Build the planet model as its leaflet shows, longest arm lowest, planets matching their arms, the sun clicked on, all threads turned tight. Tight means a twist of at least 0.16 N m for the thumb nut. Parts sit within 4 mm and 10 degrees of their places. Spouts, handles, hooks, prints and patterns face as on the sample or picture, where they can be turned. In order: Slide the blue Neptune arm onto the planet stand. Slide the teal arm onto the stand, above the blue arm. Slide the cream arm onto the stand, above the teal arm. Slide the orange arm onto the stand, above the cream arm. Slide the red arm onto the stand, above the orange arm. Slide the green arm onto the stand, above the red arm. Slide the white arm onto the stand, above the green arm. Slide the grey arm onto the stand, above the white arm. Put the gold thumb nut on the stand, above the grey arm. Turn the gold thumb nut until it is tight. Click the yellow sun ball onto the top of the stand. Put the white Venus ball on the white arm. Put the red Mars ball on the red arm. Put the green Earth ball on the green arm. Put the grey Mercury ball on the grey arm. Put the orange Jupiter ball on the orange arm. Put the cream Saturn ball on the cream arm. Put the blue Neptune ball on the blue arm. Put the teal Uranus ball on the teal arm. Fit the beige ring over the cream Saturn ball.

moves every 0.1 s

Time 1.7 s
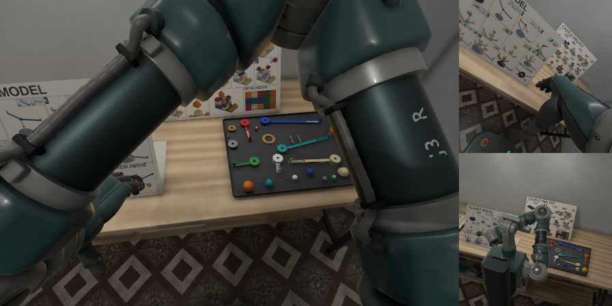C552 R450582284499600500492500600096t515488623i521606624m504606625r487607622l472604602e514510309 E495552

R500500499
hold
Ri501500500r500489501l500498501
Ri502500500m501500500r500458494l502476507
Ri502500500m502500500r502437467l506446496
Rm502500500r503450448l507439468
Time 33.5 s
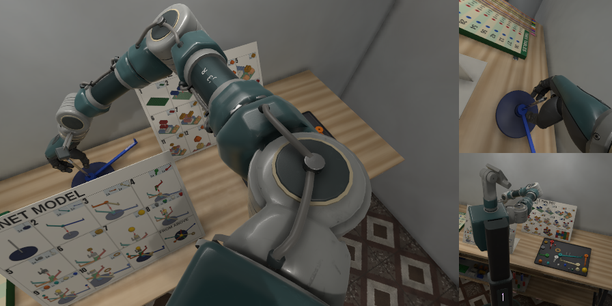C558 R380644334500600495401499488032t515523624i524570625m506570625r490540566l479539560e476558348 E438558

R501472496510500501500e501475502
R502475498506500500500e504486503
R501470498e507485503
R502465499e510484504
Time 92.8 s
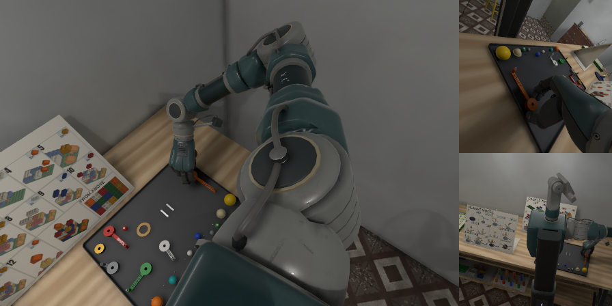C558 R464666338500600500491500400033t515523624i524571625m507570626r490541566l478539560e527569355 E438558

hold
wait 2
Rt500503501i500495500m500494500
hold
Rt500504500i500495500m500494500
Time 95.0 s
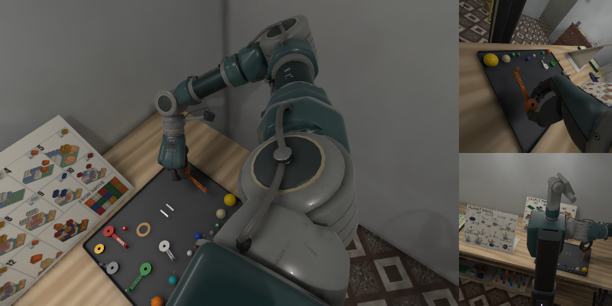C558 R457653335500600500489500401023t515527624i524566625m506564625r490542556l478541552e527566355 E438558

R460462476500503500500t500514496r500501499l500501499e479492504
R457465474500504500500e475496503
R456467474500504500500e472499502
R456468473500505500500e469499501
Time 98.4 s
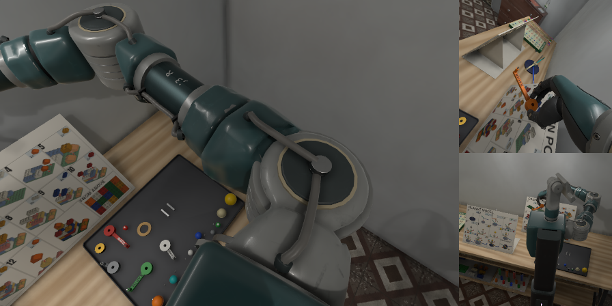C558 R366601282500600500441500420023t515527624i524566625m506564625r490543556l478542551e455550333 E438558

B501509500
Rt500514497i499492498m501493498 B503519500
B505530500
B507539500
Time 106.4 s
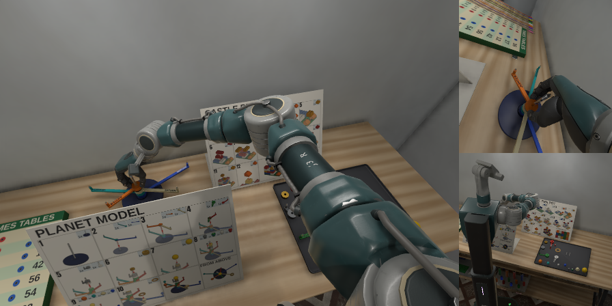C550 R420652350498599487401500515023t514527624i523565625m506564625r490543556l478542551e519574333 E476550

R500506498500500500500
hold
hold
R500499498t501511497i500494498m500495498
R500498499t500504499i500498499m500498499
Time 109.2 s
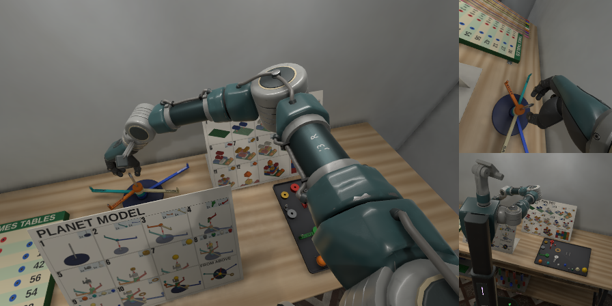C550 R420633350499600498401500515035t514522624i524572625m507572626r490540566l478539559e522559336 E476550

R512468499500503500500
R524473500500506500500
R539482501500510499500e536479502
R551489502500514499500e546478499
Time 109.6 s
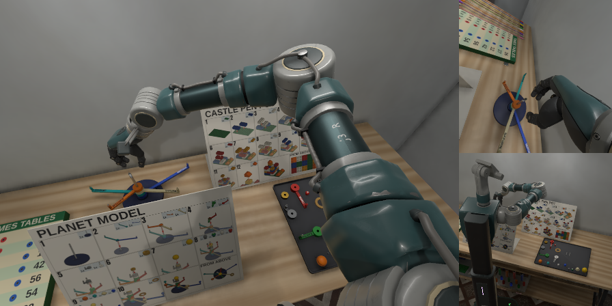C550 R429623350499600498403500522035t514522624i524572625m507572626r490540566l478539559e532551337 E476550

R557495502500517500500
R558500501500519500500
R555502502500520499500
R552505501500521499500
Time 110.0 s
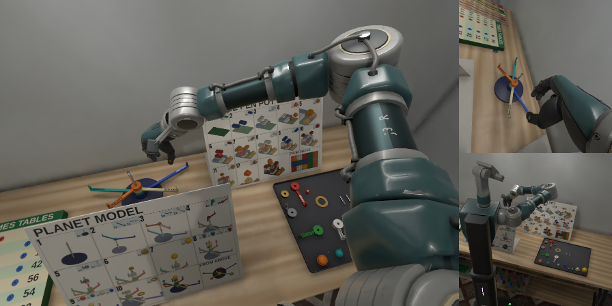C550 R451620352499600498411499546035t514522624i524572625m507572626r490540566l478539559e552545335 E476550

R549505501500521499500
R547506501500521499500e540507487
R544506501500520499500e534505487
R542507501500520499500e530506487
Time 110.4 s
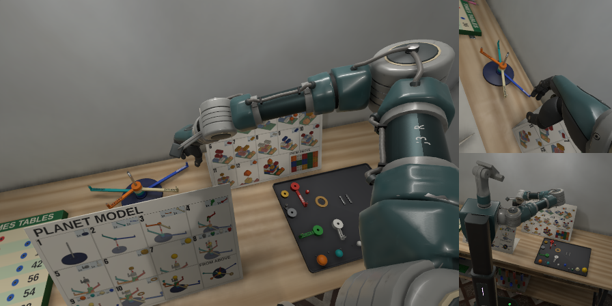C550 R470623353498600499428500569035t514522624i524572625m507572626r490540566l478539559e568548330 E476550

R540506501500520499500e530506486
R539507501500521499500e527507486
R538507501501521499500
R536507501501520499500
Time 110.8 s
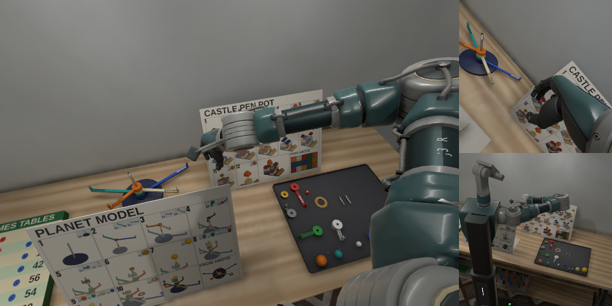C550 R486627354498600499450500587035t514522624i524572625m507572626r490540566l478539559e578552324 E476550

R535507501500520499500
R534507501500520499500
R533507501500521500500
R532508500500521500500
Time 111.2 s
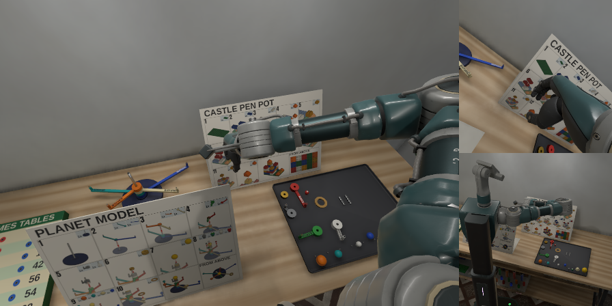C550 R500630355498600500477500597035t514522624i524572625m507572626r490540566l478539559e586554319 E476550

R531508500500520499500e511503491
R530507501500520499500e510500492
R530507501501521499500
R530508501500521499500
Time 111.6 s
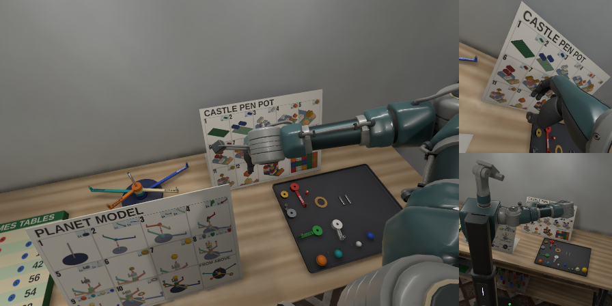C550 R513633356498600500505500600035t514522624i524572625m507572626r490540566l478539559e590555316 E476550

R529509500500520499500
R528508501500520499500
R527508500500521499500
R527508501500521499500
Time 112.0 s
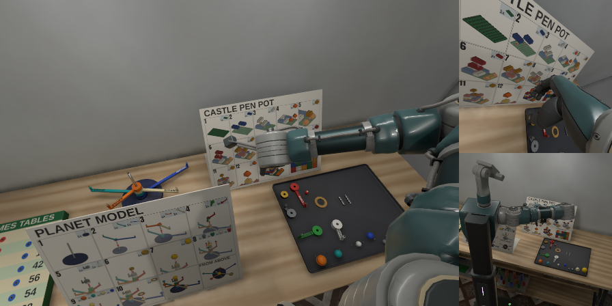C550 R525636357499600500533500594035t514522624i524572625m507572626r490540566l478539559e592557313 E476550

R526509501500520499500
R526509501500520499500
R526509500500521499500
R526510500500521499500e502499499
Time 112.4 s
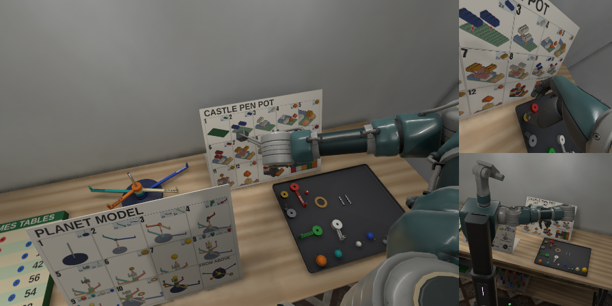C550 R535640358499600500558501581035t514522624i524572625m507572626r490540566l478539559e593558312 E476550

R525511500501520499500
R524511501501520499500
R524513500500521499500
R524515500500521500500
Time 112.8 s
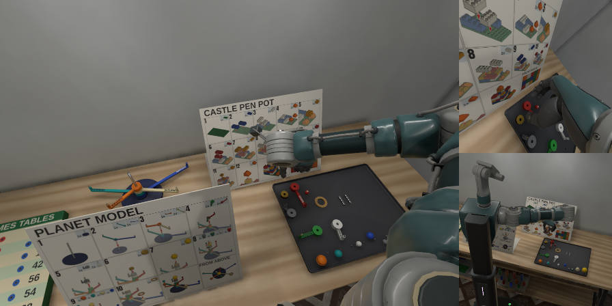C550 R546645358500600500579500561035t514522624i524572625m507572626r490540566l478539559e593559312 E476550

R522519500500520500500
R521523500500518500500
R516524500500514499500
R509523500500508499500
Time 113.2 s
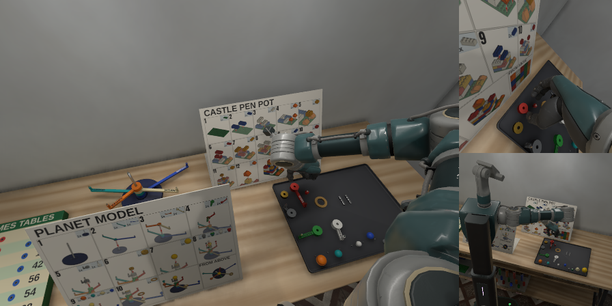C550 R554654359500600500592500540035t514522624i524572625m507572626r490540566l478539559e592562313 E476550

R503516499500503500500
hold
R500501499
hold
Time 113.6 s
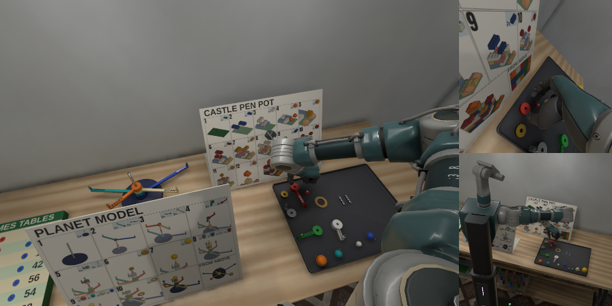C550 R555658359500600500593500537035t514522624i524572625m507572626r490540566l478539559e590564314 E476550

hold
hold
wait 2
R498506498
R496513497
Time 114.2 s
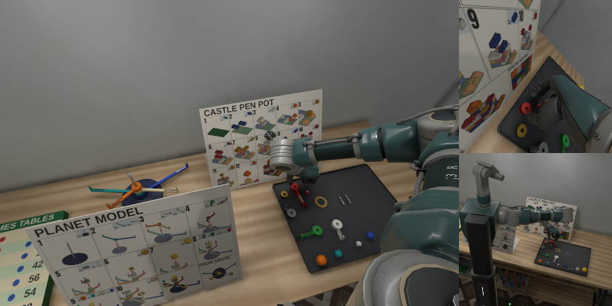C550 R554660359500600500593500538035t514522624i524572625m507572626r490540566l478539559e590564314 E476550

R497519497e489507508
R498519498
R499517499
R500513498
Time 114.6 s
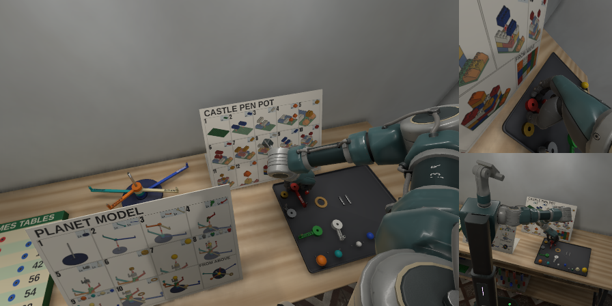C550 R554668359500600500593500538035t514522624i524572625m507572626r490540566l478539559e586567317 E476550

hold
hold
R499499499
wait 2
Rt501505500i500495500m500494500
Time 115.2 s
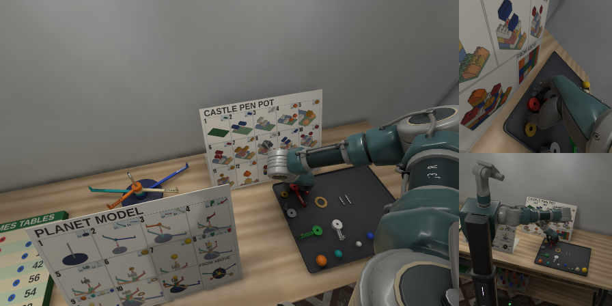C550 R554669358500600500593500538034t514522624i524572625m507572626r490540566l478539559e586568317 E476550

hold
Rt500505500i500495500m500494500
Rt500504500i500495500m500500499
Rt500499500i500495500
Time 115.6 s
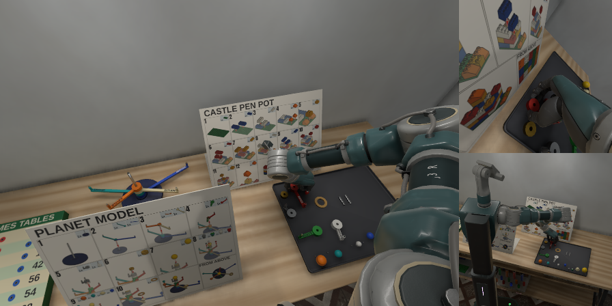C550 R554669358500600500593500538026t515526625i524566626m507568625r490540566l478539559e586568317 E476550

Rt500502499i500499499m500497499
Rt501508498i499497499m500494499r500500499l501500499
Rt501510498r500500497l501500497
Rt501511498i499497499
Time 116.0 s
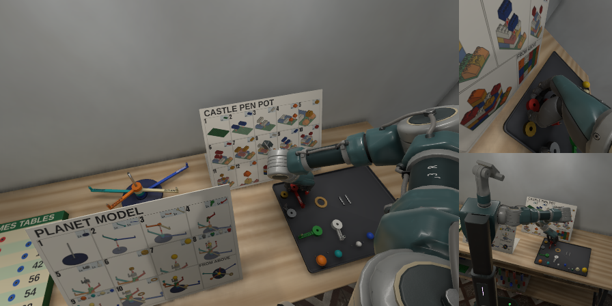C550 R554669358500600500593500538024t515527624i523565625m507566625r490540564l479539557e586568317 E476550

Ri500496499m499495499r500500497
Rm499494498r500500497l501500498
Rl501501498
Ri499496499r500500497l500501498
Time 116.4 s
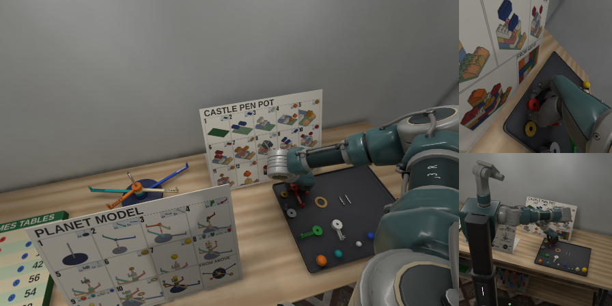C550 R554669358500600500593500538023t516527624i524565625m506566625r490540561l479540555e586568317 E476550

R500498499t500511497l500500498
R499491499r500501497l500500498
R497481499500498500500l500501498
R489470498500494500500l500501498
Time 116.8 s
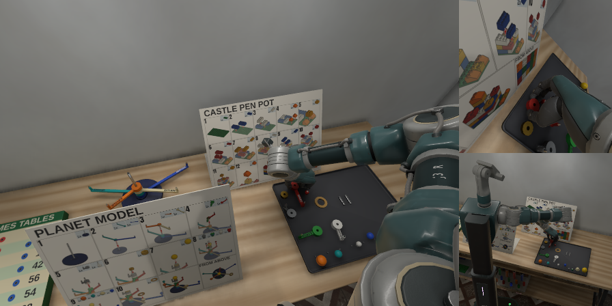C550 R553664358500600500592501539023t515528624i524565625m506566625r490541558l479541552e587566316 E476550

R480464498500488500500r499501498
R472465497500484500500t500511497i499495499m500493498l500501499
R468470497500481500500t500513496m500492497r500501499e500488502
R467475497500480500500i499494498r500502499
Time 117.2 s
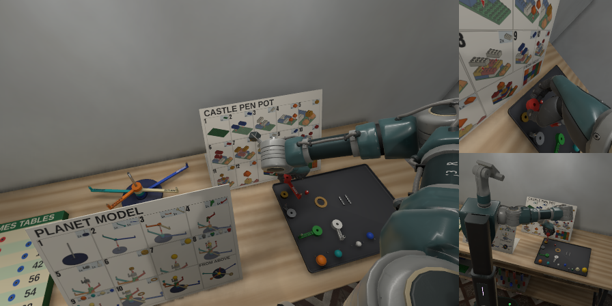C550 R542651358500600500581500559023t515528624i523565625m506566625r490542556l478542551e589562316 E476550

R466477497500479500500
R467480497500480500500
R467481497500480500500
R467482497500480501500
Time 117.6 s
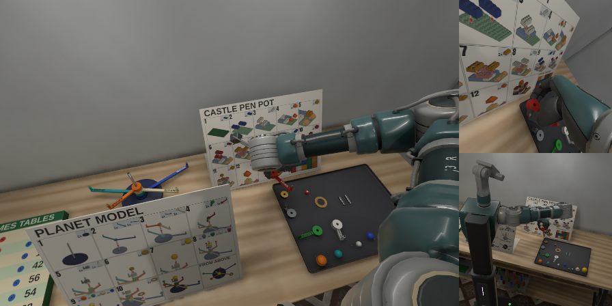C550 R529643357500600500561500579022t515528624i523564625m506566625r490543556l478542551e587560318 E476550

R466483496500479501500
R466483496500479501500e492493506
R467484497500480500500e492492507
R467485497500480500500e491493507
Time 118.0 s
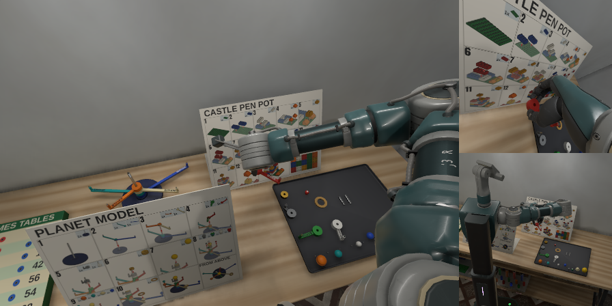C550 R516637356500600500537500593022t515528624i523564625m506566625r490543556l478542551e584557320 E476550

R467486496500480500500e493494506
R466485496500479501500t499513497e491493506
R467486497500480501500
R467487497500480500500
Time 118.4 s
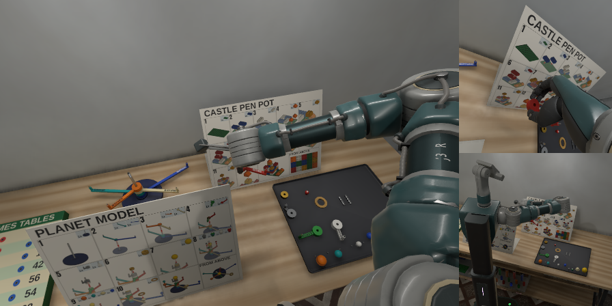C550 R503632355500600500509500600023t514528624i523564625m506566625r490543556l478542551e580555323 E476550

R467487497500480500500
R467487497500479501500
R467487497500479501500
R467488496500480500500
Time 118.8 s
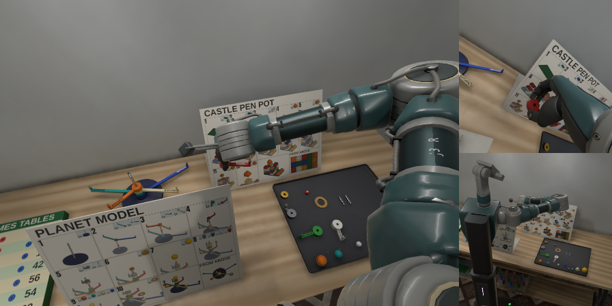C550 R490627354500600500481500598023t514528624i523564625m506566625r490543556l478542551e575553326 E476550

R467488497500480500500e487490507
R466488497500480501500e485489507
R467488497500480501500
R467489496500480500500
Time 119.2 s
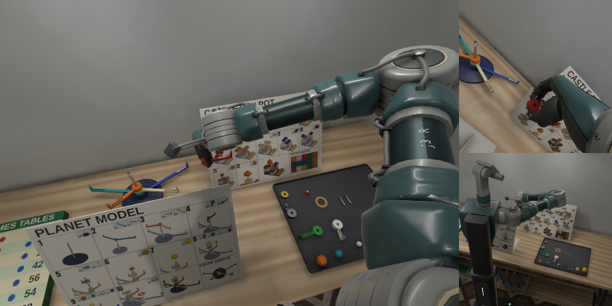C550 R477622353500600500455500589023t514528624i523564625m506566625r490543556l478542551e569549329 E476550

R467490496500479500500
R467490497500480501500
R467490497500480501500
R467490496500480501500i499496499m500491496e480491506
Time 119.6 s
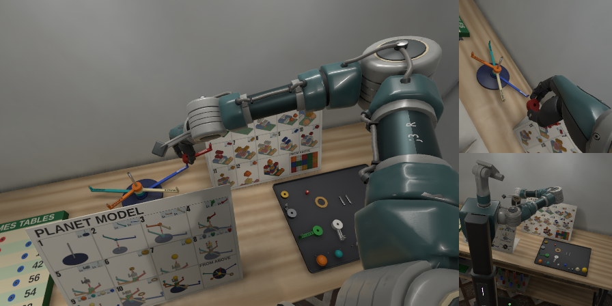C550 R464619352500600500431500573023t514528624i523564625m506566625r490543556l478542551e562547332 E476550

R467490496500479500500
R467491497500480500500
R467492497500480501500
R467493497500480501500
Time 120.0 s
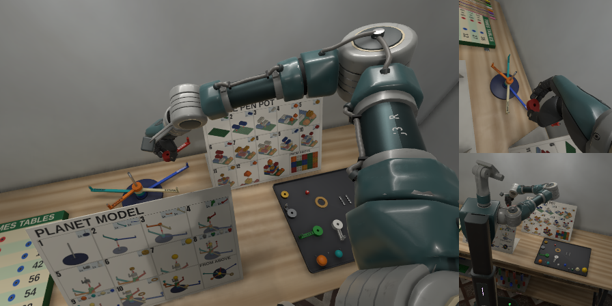C550 R451615351500600500414500551023t514527624i523564625m506566625r490543556l478542551e553543334 E476550

R467493497500479500500
R467493496500479500500
R467494496500480500500e472503504
R467496496500480501500e473506503
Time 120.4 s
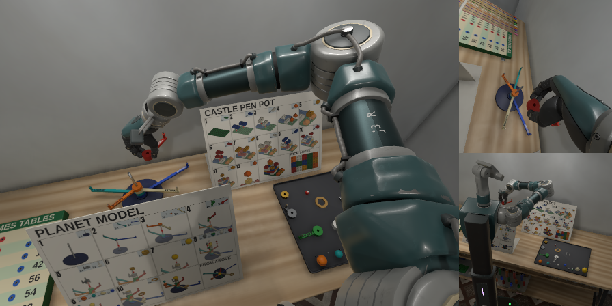C550 R438613350500600499403501525023t514527624i523564625m506566625r490543556l478542551e542543336 E476550

R467498497500479501500
R467500497501479500500
R468502496501480500500
R471509496500482501500
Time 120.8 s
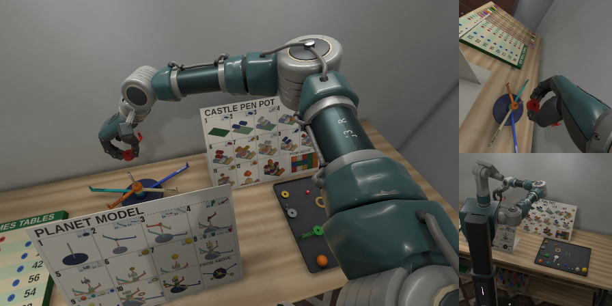C550 R425613349500600500400500497023t514527624i523564625m506566625r490543556l478542551e530548337 E476550

R477515497500485501500
R486519498501491500500
R493518498501496500500
R498512498
